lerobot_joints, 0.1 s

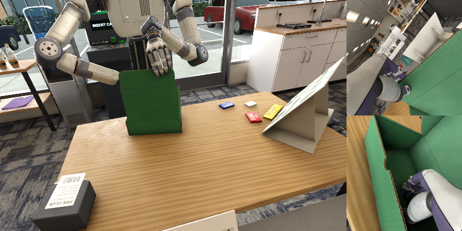R joints 53 35 -120 108 -10 -52 93, 356 -66 18, 3 2 -100, 85 53 4, 28, tips 15 26 124, 21 69 125, 4 69 126, -12 69 121, -27 71 109. L joints 25 11 -54 123 161 90 -147, 493 2 298, 42 11 -90, -89 27 -38, 0, tips 15 -38 124, 21 -51 126, 4 -53 125, -13 -55 122, -29 -51 109. Torso joints 865. Base. Camera 1178 -124 528, -83 20 -53, 28 96 -7
{"right_j1.pos": 52.9, "right_j2.pos": 34.8, "right_j3.pos": -119.8, "right_j4.pos": 108.5, "right_j5.pos": -9.6, "right_j6.pos": -52.5, "right_j7.pos": 93.0, "right_grip.pos": 29, "right_thumb_x.pos": 15.2, "right_thumb_y.pos": 25.7, "right_thumb_z.pos": 124.2, "right_index_x.pos": 21.0, "right_index_y.pos": 68.5, "right_index_z.pos": 125.5, "right_middle_x.pos": 4.4, "right_middle_y.pos": 68.8, "right_middle_z.pos": 125.5, "right_ring_x.pos": -12.4, "right_ring_y.pos": 69.0, "right_ring_z.pos": 121.4, "right_little_x.pos": -27.1, "right_little_y.pos": 71.2, "right_little_z.pos": 109.2, "left_j1.pos": 24.8, "left_j2.pos": 10.9, "left_j3.pos": -53.6, "left_j4.pos": 123.4, "left_j5.pos": 160.6, "left_j6.pos": 89.6, "left_j7.pos": -146.5, "left_grip.pos": 0, "left_thumb_x.pos": 15.1, "left_thumb_y.pos": -37.8, "left_thumb_z.pos": 124.3, "left_index_x.pos": 21.2, "left_index_y.pos": -51.0, "left_index_z.pos": 125.7, "left_middle_x.pos": 3.8, "left_middle_y.pos": -53.0, "left_middle_z.pos": 124.7, "left_ring_x.pos": -13.0, "left_ring_y.pos": -55.4, "left_ring_z.pos": 121.5, "left_little_x.pos": -28.7, "left_little_y.pos": -51.3, "left_little_z.pos": 109.2, "t1.pos": 865.2, "forward.pos": 0.0, "left.pos": 0.0, "turn_left.pos": 0.0}

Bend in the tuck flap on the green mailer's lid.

{"right_j1.pos": 51.2, "right_j2.pos": 34.5, "right_j3.pos": -119.7, "right_j4.pos": 106.8, "right_j5.pos": -11.8, "right_j6.pos": -52.0, "right_j7.pos": 94.3, "right_grip.pos": 41, "right_thumb_x.pos": 21.3, "right_thumb_y.pos": 14.7, "right_thumb_z.pos": 126.1, "right_index_x.pos": 21.0, "right_index_y.pos": 69.2, "right_index_z.pos": 125.6, "right_middle_x.pos": 4.5, "right_middle_y.pos": 68.8, "right_middle_z.pos": 125.5, "right_ring_x.pos": -12.4, "right_ring_y.pos": 69.6, "right_ring_z.pos": 121.4, "right_little_x.pos": -27.2, "right_little_y.pos": 71.1, "right_little_z.pos": 109.2, "left_j1.pos": 21.6, "left_j2.pos": 14.0, "left_j3.pos": -56.0, "left_j4.pos": 125.5, "left_j5.pos": 154.0, "left_j6.pos": 84.1, "left_j7.pos": -142.3, "left_grip.pos": 0, "left_thumb_x.pos": 16.2, "left_thumb_y.pos": -54.9, "left_thumb_z.pos": 117.9, "left_index_x.pos": 20.2, "left_index_y.pos": -42.4, "left_index_z.pos": 122.3, "left_middle_x.pos": 4.1, "left_middle_y.pos": -49.2, "left_middle_z.pos": 122.9, "left_ring_x.pos": -12.0, "left_ring_y.pos": -52.4, "left_ring_z.pos": 120.5, "left_little_x.pos": -25.3, "left_little_y.pos": -50.0, "left_little_z.pos": 108.3, "t1.pos": 864.1, "forward.pos": 0.0, "left.pos": -0.1, "turn_left.pos": 0.0}
